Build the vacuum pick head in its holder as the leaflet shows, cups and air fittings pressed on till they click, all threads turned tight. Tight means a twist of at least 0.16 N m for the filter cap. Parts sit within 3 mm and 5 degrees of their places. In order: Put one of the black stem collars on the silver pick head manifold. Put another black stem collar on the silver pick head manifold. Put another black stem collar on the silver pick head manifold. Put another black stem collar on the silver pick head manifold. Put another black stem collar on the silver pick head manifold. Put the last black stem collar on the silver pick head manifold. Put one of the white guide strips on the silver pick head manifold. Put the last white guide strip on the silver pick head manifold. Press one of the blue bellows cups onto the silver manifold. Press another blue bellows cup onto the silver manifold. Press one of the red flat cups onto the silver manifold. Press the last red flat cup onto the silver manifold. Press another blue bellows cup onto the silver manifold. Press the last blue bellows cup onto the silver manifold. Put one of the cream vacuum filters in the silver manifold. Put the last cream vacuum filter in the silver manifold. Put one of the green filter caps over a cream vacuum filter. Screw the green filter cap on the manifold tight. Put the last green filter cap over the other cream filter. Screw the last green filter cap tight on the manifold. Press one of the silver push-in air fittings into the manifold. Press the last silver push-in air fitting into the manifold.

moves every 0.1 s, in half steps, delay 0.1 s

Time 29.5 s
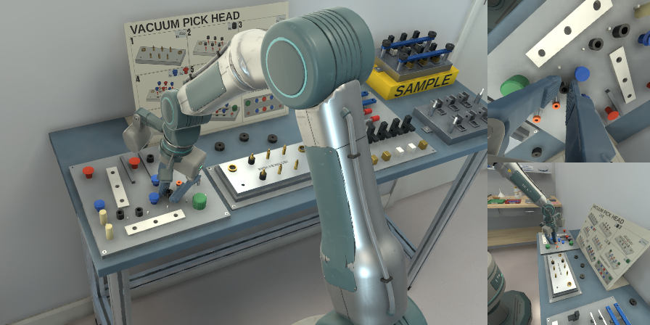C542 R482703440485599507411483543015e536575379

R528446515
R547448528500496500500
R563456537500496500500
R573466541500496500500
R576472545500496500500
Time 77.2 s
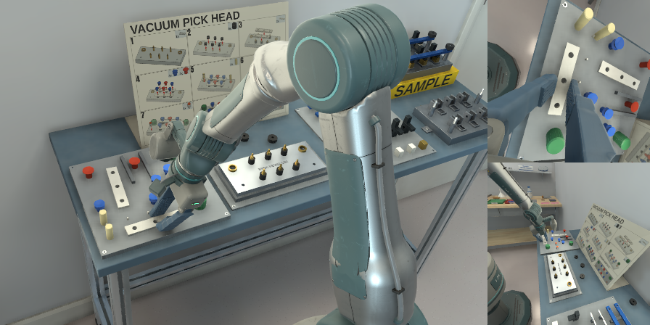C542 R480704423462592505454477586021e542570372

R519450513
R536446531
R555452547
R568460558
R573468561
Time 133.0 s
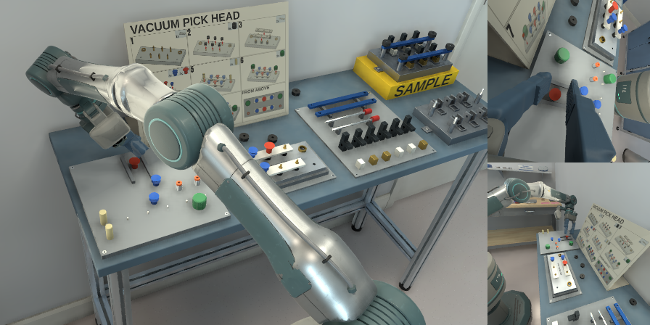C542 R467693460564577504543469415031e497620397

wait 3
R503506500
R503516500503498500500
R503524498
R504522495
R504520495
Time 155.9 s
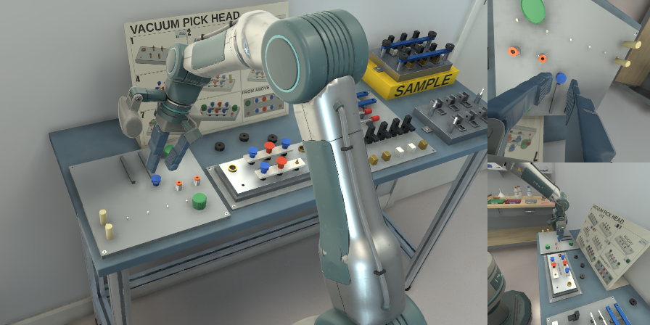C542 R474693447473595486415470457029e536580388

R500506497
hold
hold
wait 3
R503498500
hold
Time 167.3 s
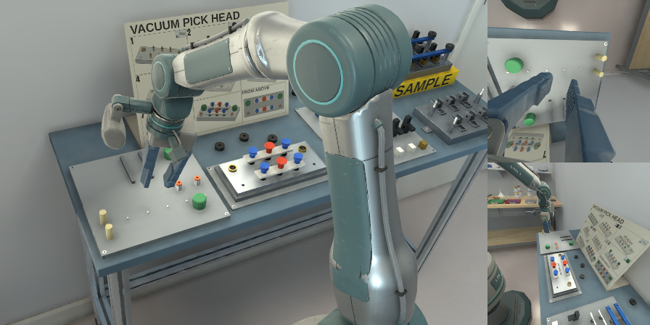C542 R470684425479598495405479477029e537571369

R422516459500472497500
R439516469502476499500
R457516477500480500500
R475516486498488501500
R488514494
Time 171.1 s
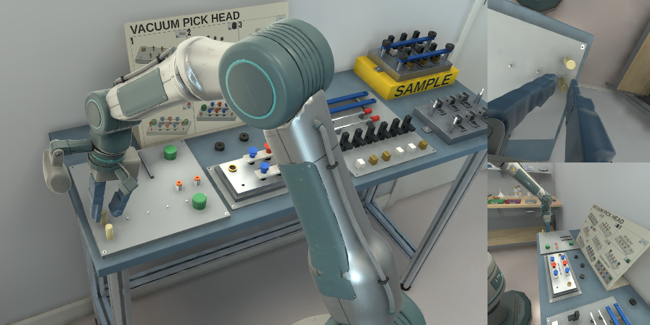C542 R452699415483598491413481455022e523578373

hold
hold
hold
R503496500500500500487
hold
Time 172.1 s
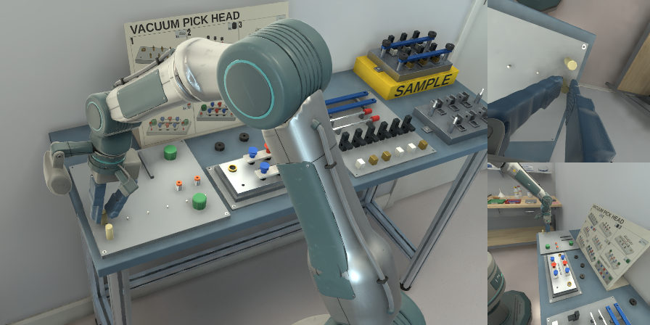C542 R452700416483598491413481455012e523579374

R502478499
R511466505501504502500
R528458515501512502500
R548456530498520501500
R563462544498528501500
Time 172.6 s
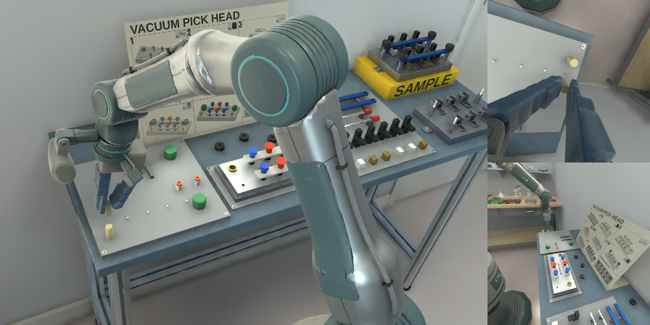C542 R456692418482598493410481461012e527576372

R573474551500532500500
R577480553500534497500
R577482553500534497500
R579488552500534500500
R580490554500534500500
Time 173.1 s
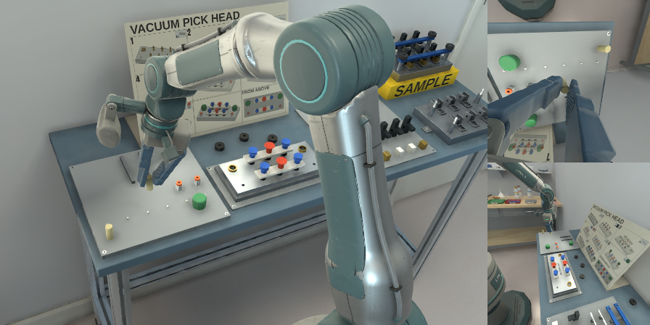C542 R475686432480598498402480490012e538571372

R580492554502532499500
R577494553502532499500
R579496552502534499500
R580500554502534499500
R580502554502534499500
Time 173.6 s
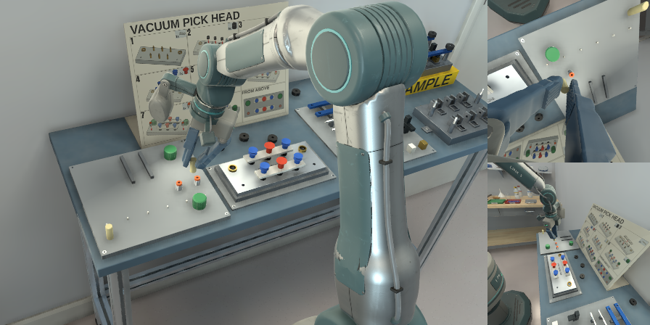C542 R499685449480598505405479525012e549570375

R575506550502534499500
R567510546502534499500
R557514538502530499500
R542514529502524499500
R526514516502516499500
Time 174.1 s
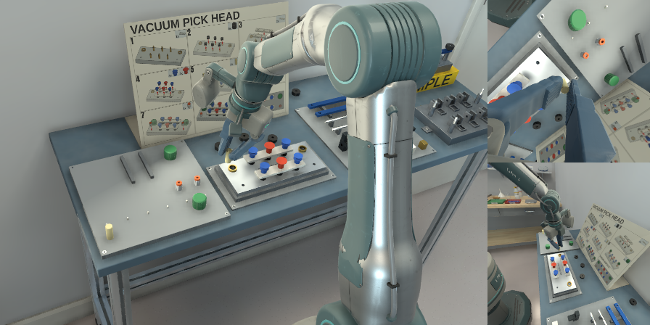C542 R515688460482598510415479549012e553571379

R512514506
R504512499
R500508497
hold
hold
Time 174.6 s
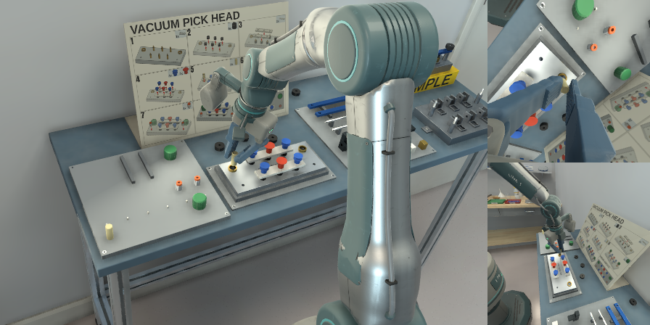C542 R517692462483598511418479553012e553572382

hold
hold
hold
R499498498
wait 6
R499502496497500500500
R499506496494500499500
R498506497
hold
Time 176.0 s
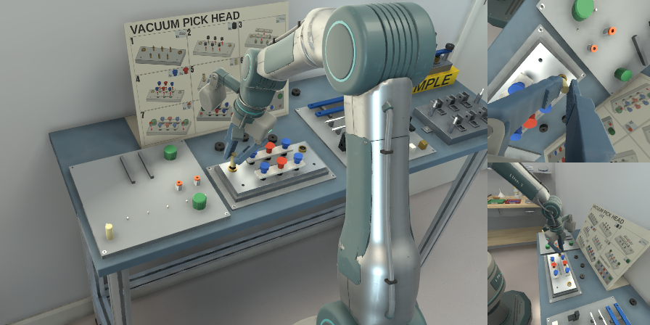C542 R517693461483598509418481554012e552573383

R500498497
hold
hold
R502498499499500498500
R503498500
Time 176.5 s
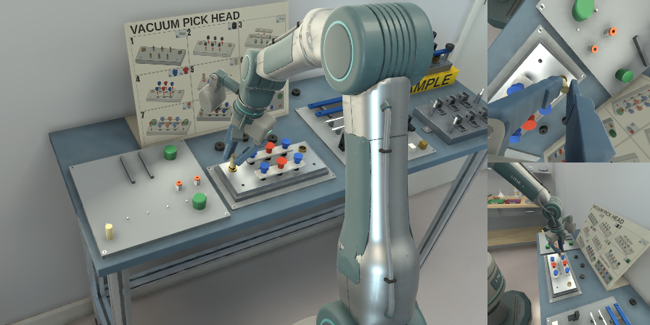C542 R517693461483598509418481554012e552573383

R500500500
R499504498
R500508497
R502510499
hold
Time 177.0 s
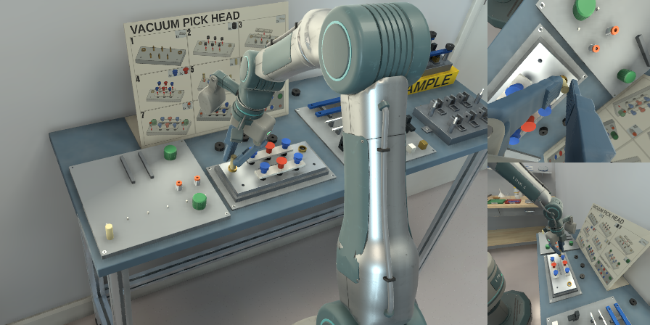C542 R517695462484598508418482554012e552573385

R500500497
hold
hold
R499508498
R499516498
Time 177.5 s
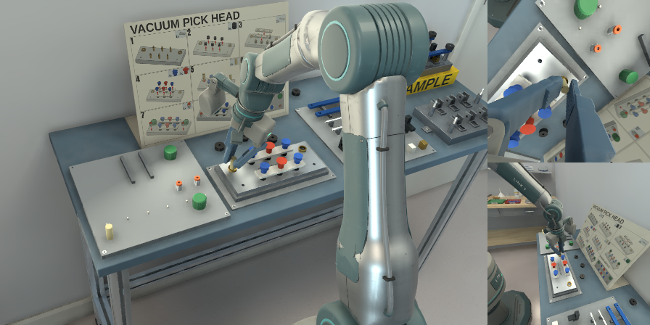C542 R517696462484598508418482554012e552574385

R500516497
R500510497
R502504499
R500502497
hold
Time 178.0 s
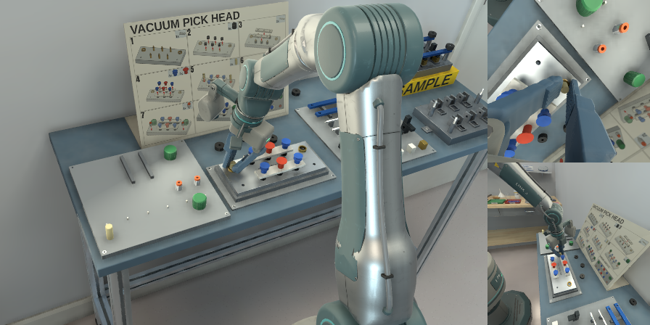C542 R517700462484598508418482554012e551575387

hold
R500500497500498500510
hold
hold
hold
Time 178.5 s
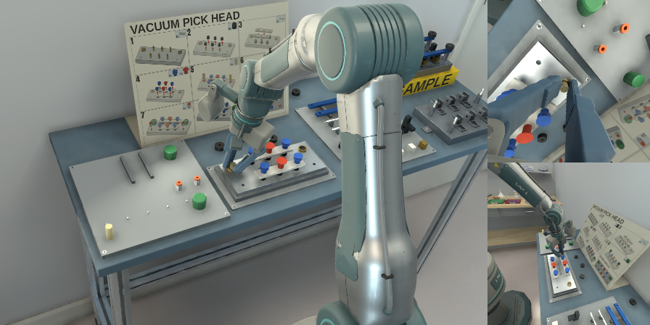C542 R517700462484598509417482553022e551575387

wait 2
R499496498
R499492498
R499484498
R499476498
R490468490500496500500
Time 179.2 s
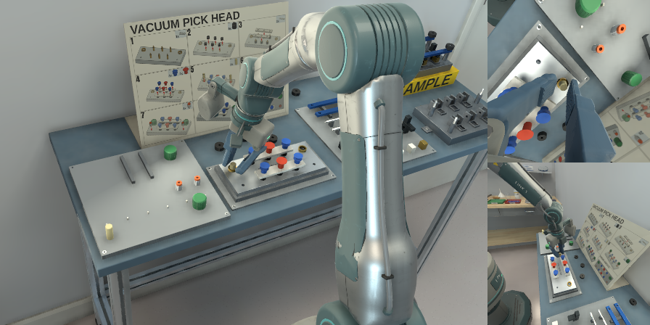C542 R517697462484598508417482553022e552574385

R475462476500490500500
R457460460500480500500
R441466444500472500500
R433474437500468500500
R429480435500466500500
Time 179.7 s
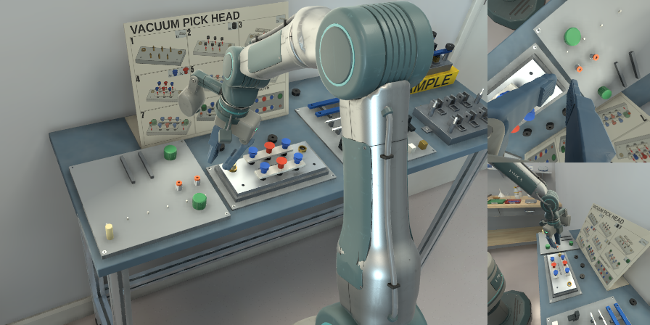C542 R504688450483598505408482535022e549570376

R429484435501466502500
R430488432500466503500
R430490432498466501500
R429494435498466501500
R429496435500466503500
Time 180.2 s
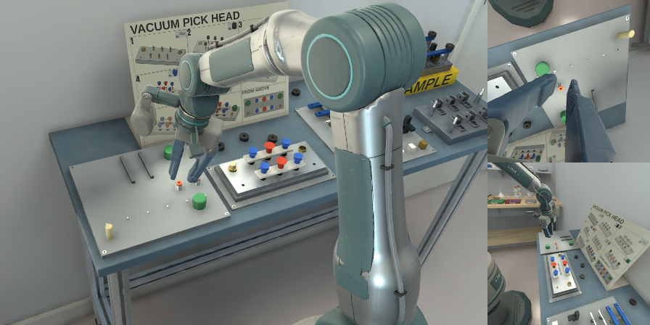C542 R486685434482598501402482507022e545569370

R431498434500466503500
R430498432500466500500
R430502432500466500500
R433506437500466503500
R441508444500466503500
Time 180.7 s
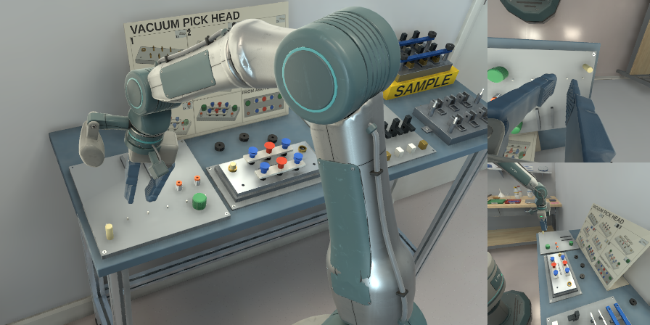C542 R465686415483598495406482472022e536570365

R452512453498470501500
R465514464498476501500
R479514478500486503500
R492514489500494503500
R499512496
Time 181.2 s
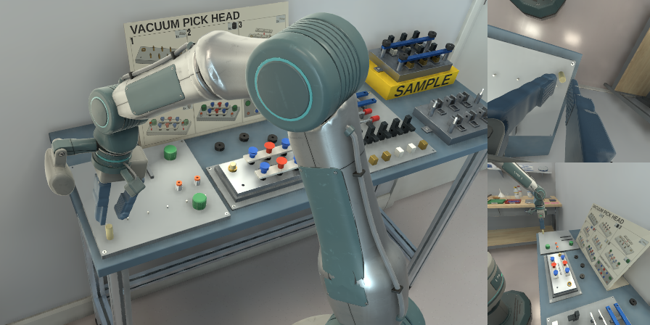C542 R456691406483598492413482455022e530572365

R502506499
R503502500
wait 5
R503496500
hold
R504498499
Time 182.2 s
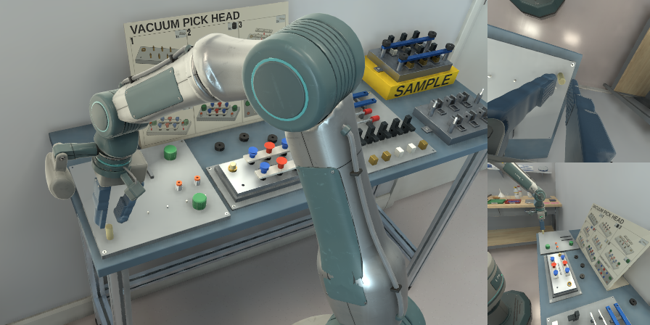C542 R456692407483598492413481455022e529572366

R504498499
hold
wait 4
R502506499
R502514499
R502520499
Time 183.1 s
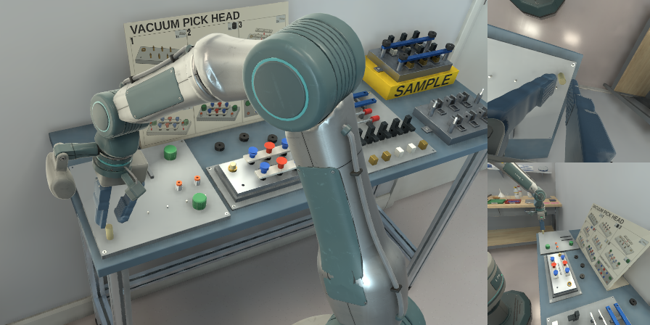C542 R457693407483598491413481455022e529573367

R502522499
R502520499
R503514500
R504508499
R504504499
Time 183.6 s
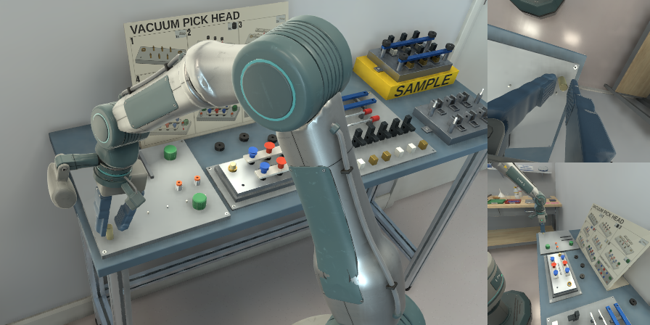C542 R456698407483598491413481455022e527574368

hold
hold
hold
R503498500500500500487
hold
hold
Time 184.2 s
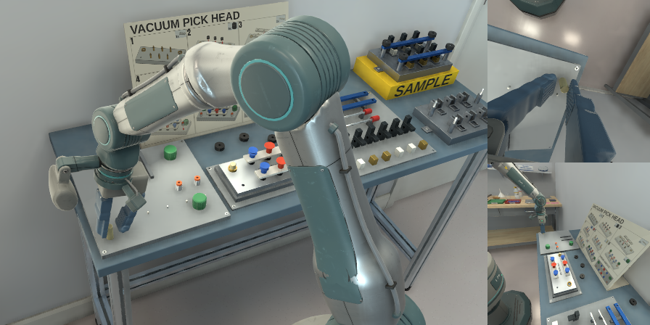C542 R457700407483598491413481455013e526575369

hold
hold
R502496499500500500497
R502490499498500501497
R503478498498500501497
R513468505500500500505
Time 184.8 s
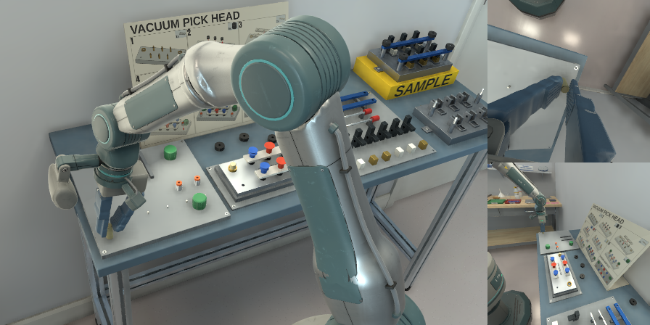C542 R456698407483598491413481455012e526575369

R529460516
R549460534
R568462548
R581468556
R585474558
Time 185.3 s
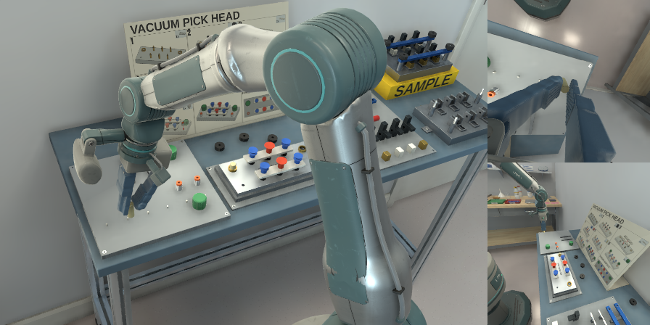C542 R471688417482598491413480455012e537570368

R586478559
R584482560
R586482559
R586484559502500499500
R587486561
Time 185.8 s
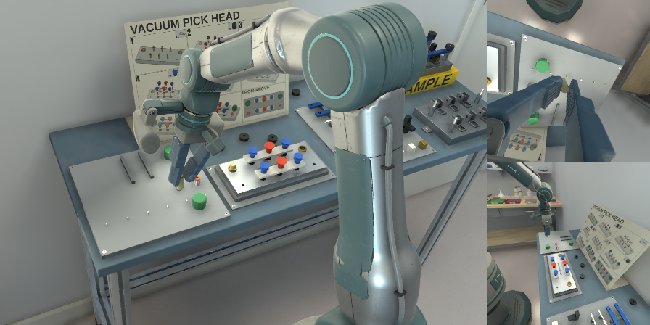C542 R494683433482598491413480455012e547568371

R584488560
R584490560
R586490559
R587490561500500500500
R586494559
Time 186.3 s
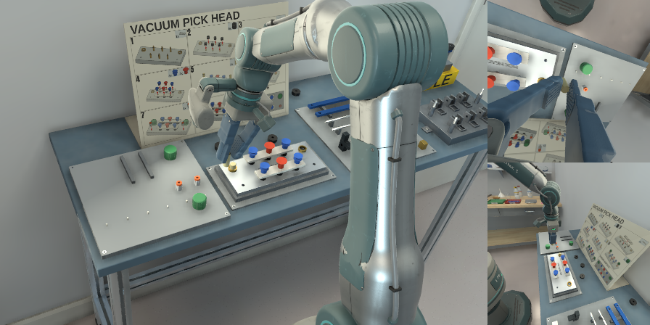C542 R515681448482598491413480455012e553569376

R584496560
R584496560
R583498559
R583500559
R584504560
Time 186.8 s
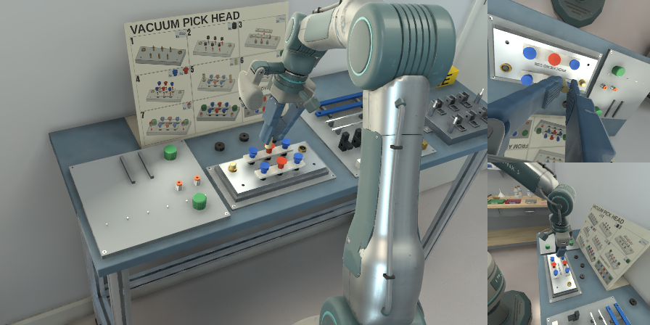C542 R540680467481598490413479455012e562574389

R585508558
R577514553
R566520544
R546528531
R523534515
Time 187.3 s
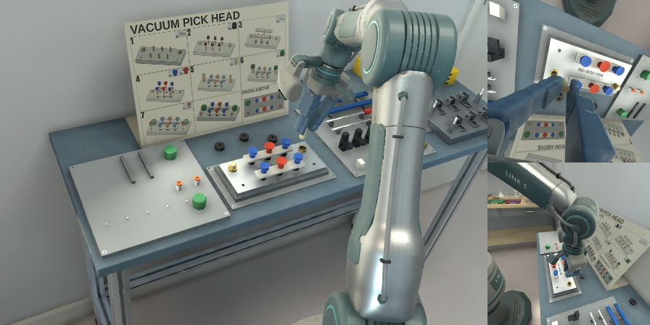C542 R559685480481598490413479455012e569581399

R505530504
R499522498
R499512498
R500506497
hold
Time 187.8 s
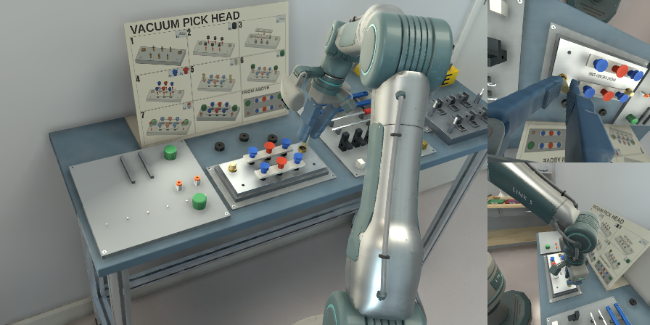C542 R560692482482598490413480455012e570584403

hold
R498498497
hold
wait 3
R497496495
hold
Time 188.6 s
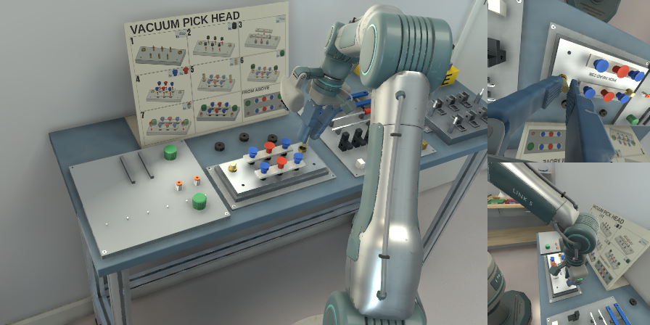C542 R560692482482598491413480455012e570584403

hold
R500498497
hold
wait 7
R497502500
R496506501498498501500
